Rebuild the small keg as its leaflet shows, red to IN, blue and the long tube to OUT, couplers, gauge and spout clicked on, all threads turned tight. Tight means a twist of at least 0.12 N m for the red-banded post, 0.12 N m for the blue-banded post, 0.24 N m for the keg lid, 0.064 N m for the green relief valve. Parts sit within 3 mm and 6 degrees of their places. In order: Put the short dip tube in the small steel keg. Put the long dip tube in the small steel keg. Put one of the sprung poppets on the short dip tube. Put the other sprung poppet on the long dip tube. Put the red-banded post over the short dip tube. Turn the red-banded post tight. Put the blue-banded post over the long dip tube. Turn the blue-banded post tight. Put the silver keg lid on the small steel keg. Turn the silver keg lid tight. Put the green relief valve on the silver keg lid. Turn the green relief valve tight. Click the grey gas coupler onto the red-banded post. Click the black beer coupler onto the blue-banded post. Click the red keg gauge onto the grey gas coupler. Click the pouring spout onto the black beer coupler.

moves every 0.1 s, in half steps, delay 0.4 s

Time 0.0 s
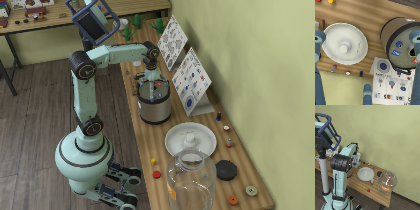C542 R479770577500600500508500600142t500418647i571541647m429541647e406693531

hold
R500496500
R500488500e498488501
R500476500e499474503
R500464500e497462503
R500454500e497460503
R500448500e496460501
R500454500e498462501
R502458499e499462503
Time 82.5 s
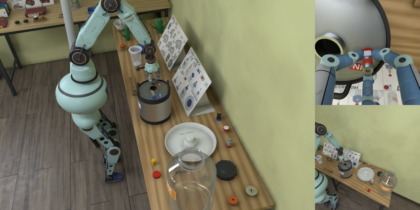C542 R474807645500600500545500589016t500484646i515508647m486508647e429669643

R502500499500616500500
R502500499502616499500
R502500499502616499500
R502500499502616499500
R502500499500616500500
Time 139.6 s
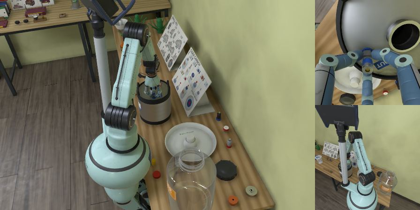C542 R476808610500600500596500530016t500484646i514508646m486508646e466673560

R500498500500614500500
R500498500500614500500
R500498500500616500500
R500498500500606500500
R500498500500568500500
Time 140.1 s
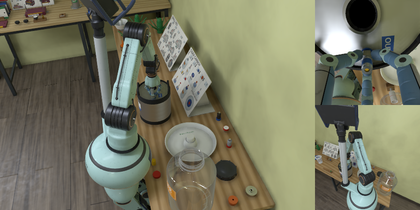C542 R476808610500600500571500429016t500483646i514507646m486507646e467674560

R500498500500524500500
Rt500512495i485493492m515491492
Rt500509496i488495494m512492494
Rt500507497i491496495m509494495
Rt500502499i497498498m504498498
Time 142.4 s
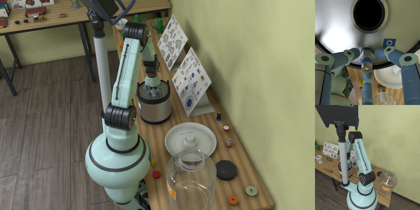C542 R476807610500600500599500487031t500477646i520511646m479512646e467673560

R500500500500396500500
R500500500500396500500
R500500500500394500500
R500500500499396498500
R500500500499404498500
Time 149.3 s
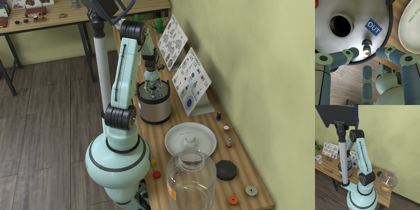C542 R478795609500600500524500403036t500474646i522513647m477513647e465667552

R582526412499446498500i502501500
R585532409499442498500
R583534410499442498500
R582536408497442499500
R581536410497442499500
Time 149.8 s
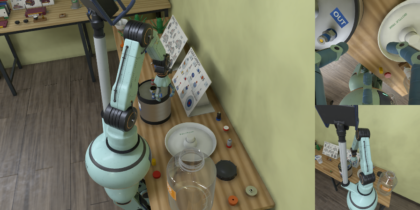C542 R496797588500600501557501418073t500455646i539523647m462523647e473664541

R582536412499444496500
R583538410499442496500
R583536410499442498500
R583536410499442498500
R585536409497442499500
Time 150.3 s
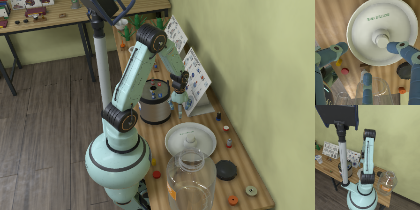C542 R521807561499600500593501464074t500455646i539523647m461523647e488667534

R584536412497444499500
R584538412499442496500
R583538410499442496500
R583536410497442499500
R584536412497442499500
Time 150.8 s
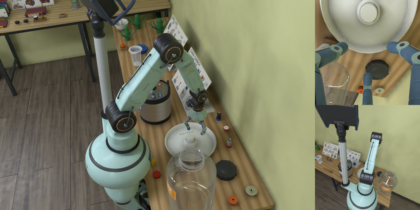C542 R541816539499600500599501512074t500455646i539523647m461523647e505675524

R585538411499442498500
R584538412499442498500
R583536410499442498500
R585536409499442498500
R585538411497442497500
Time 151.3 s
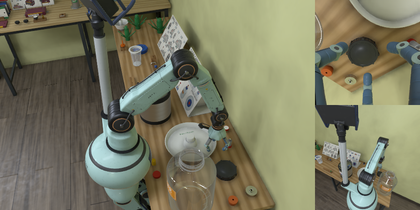C542 R563826514499600501578500562074t500455646i539523647m461523647e520688510

R585540411497442497500
R584542412499442498500
R579544416499446498500
R565550430499466498500
R548550451499488498500
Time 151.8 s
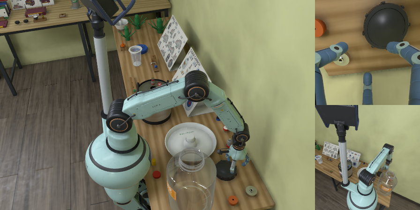C542 R588838487499600500530500595074t500455646i539523647m461523647e531707495

R528546474
R515540488
R506526498
R503514501
hold
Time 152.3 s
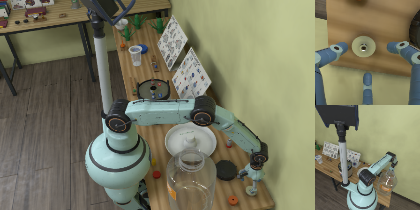C542 R601851473499600501509499600074t500455646i539523647m461523647e536730486

R500502500
hold
hold
R500508500
R500518500
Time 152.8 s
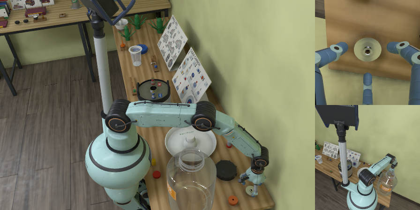C542 R601853472500600500509500600074t500455646i539523647m461523647e536734486

R500528500
R498532501
R500526500
R500520500
R500510500
R500504500
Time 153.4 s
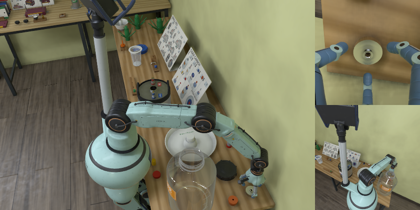C542 R601859472500600500509500600074t500455646i539523647m461523647e537738485

R500502500
hold
Rt500505500i496497500m504497500
hold
Rt500505500i495497500m504497500
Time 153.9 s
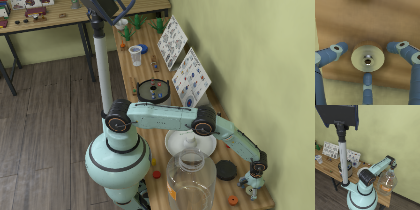C542 R601861472500600500509500600074t500455646i539523647m461523647e537741485

Rt500505500i495498500m505497500
Rt500505500i495498500m505497500
Rt500505500i495497500m505497500
Rt500505500i495497500m505497500
Rt500505500i498499500m501500500
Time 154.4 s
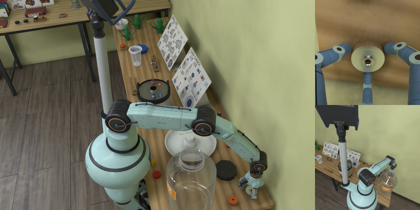C542 R601861472500600500509500600063t500461646i534520647m466520647e537741485

Rt500501500i498499499m502499499
Rt500505498i492495497m508495497
Rt500510497i485491495m515491495
Rt500513496i481489493m519489493
hold
Rm518491494
Ri482491494
hold
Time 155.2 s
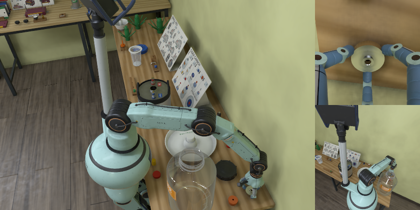C542 R601861472500600500509500600051t500467646i530517646m470516646e537741485

hold
R500494500
R498484501
R491462510
R485444521
R473430534
R462424547500496500500
R449426563500478500500
R437438576499460503500
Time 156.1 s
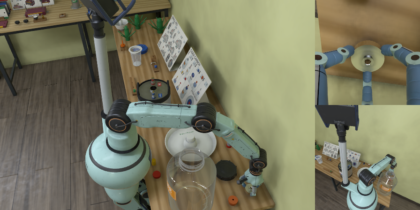C542 R599852475500600500509500600051t500467646i530517646m470516646e536732487

R430450585499452503500
R428458590501450502500
R426462591501450502500
R426462591501450502500
R425462594501448502500
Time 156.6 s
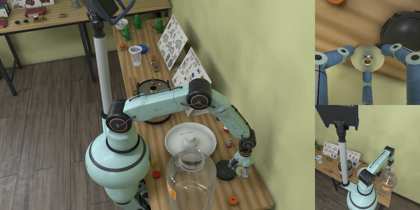C542 R585836492501600499485501599051t500467646i530517646m471516646e530705497

R426464591501450502500
R428464590501450502500
R426464591501450502500
R425462594501450502500
R426462591501450502500
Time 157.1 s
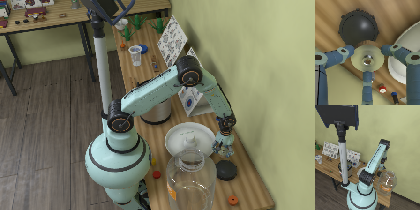C542 R565826517501600500441501581051t500467646i530517646m471516646e519688512

R426462591501450502500
R426464591501450502500t500513496m518492494
R427464593501448502500
R427462593501450502500
R425462594501450502500
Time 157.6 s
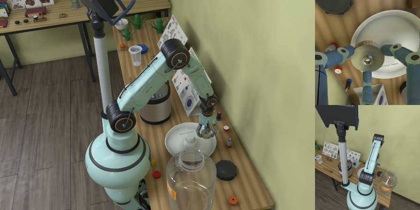C542 R542815544500600500409501541051t500467646i530517646m471516646e505676525

R426462591501450502500
R426462591501450502500
R427464593503450501500
R425464594503450501500
R425464594501450502500
